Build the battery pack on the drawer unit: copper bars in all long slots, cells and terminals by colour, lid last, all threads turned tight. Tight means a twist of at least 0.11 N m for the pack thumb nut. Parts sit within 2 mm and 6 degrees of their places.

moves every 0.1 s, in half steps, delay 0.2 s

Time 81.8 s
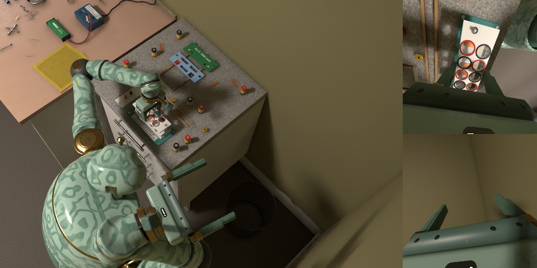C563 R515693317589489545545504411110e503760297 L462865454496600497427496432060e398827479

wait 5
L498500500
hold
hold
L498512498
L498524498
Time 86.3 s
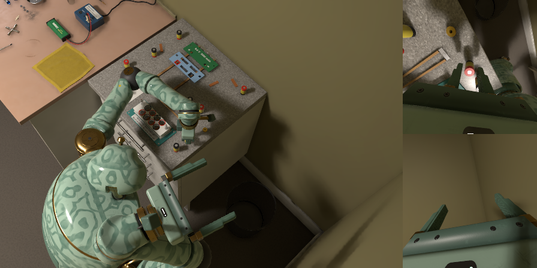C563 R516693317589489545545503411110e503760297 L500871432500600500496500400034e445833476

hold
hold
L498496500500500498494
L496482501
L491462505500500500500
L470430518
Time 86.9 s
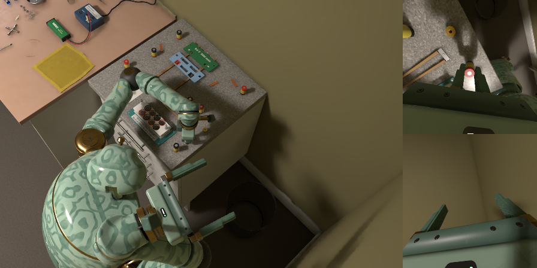C563 R516693317589489545545503411110e503761297 L500872432500600500496500400022e445833476

L448408531
L423416544
L406438554
L397468560
L395490562
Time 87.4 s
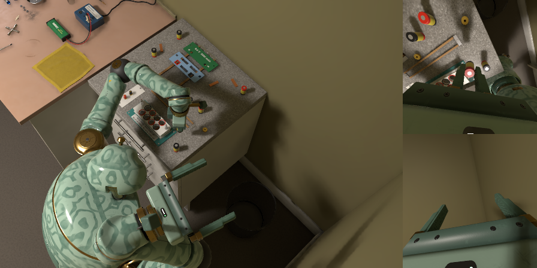C563 R515693317589489545545504411110e503760297 L489854438501600500496500400022e434823479

L395510562
L398522557
L415532547
L434538537
L461536523
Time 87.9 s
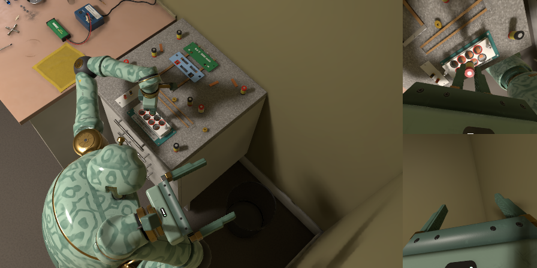C563 R515693317589489545545503411110e503761297 L462853455501600500496500400022e400824480

L481530510
L494518503
L498506500
hold
hold
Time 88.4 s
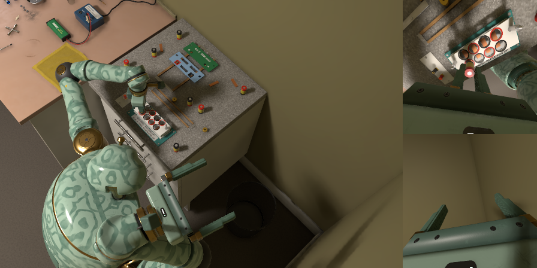C563 R516693317589489545545503411110e503760297 L453861460500600500496500400022e386828475

L498502498
L498506498
L498506498
L498504500
L498506500
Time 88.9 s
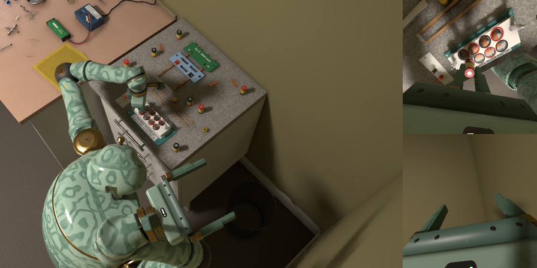C563 R515693317589489545545503411110e503760297 L453862460500600500496500400022e385828475

L500506500
L500504498
hold
hold
hold
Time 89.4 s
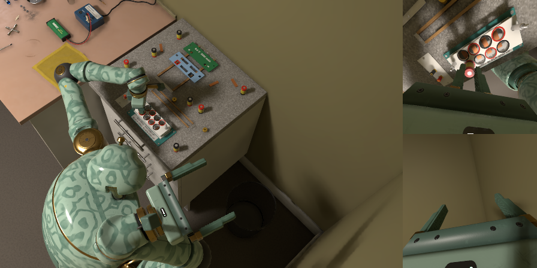C563 R515693317589489545545503411110e503760297 L453864460500600500496500400022e385828475

L498512500
L500524500
L500522500
L500512498
L498506498
L498502500500500500510
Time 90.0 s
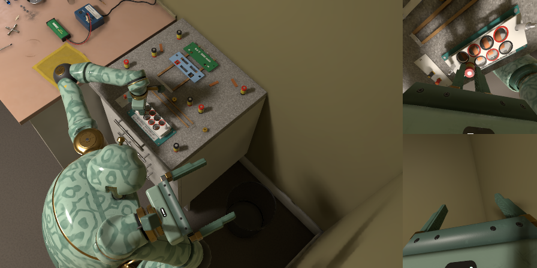C563 R515693317589489545545503411110e503760297 L453867460500600500496500400022e384828475

L500500500500500500506
L500500500
hold
L498496500
L500482500
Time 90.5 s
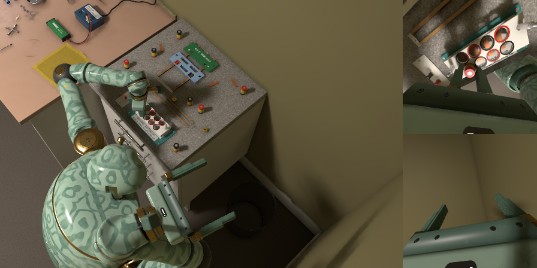C563 R516693317589489545545503411110e503760297 L453868460500600500496500400028e383828474

L502466498
L511460489
L523462475500500500508
L546468452
L566476431
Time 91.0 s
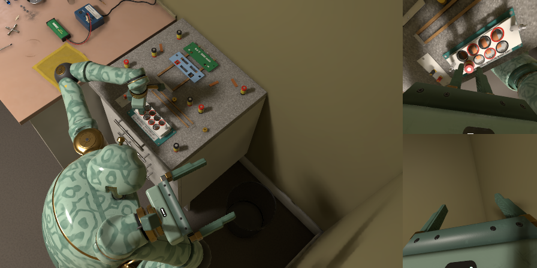C563 R515693317589489545545503411110e503760297 L453863459501600500496500400028e386828475

L580488417
L585496410
L589500408
L585502410
L573514422
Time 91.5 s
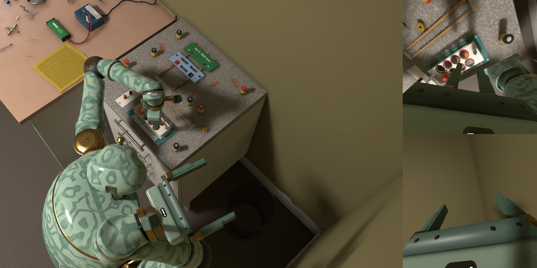C563 R516693317589489545545503411110e503760297 L471857441500600501496501400036e416825481

L557528440
L534534465
L514532486
L503518496
L500506498
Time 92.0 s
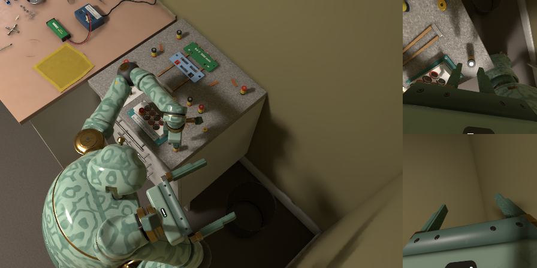C563 R516693317589489545545504411110e503760297 L488862424500600501497501400036e444827476

hold
hold
L498518500
L498534498
L498534498
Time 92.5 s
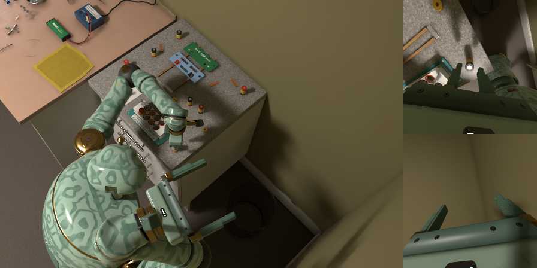C563 R515693317589489545545503411110e503760297 L489865423500600500496500400036e444828476

L498522500
L498512500
L498504500500500500482
L500500500
hold
